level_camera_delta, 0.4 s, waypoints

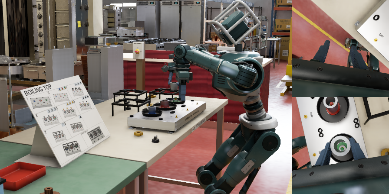R 165 368 2416, -22 86 -46, -90 0 43, 46. L 165 350 1882, 0 100 0, -6 0 100, 53. Base. Camera 1362, 0 18 98, 100 0 0

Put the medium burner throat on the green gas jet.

R509530508499492501490 L500500500 B500500500
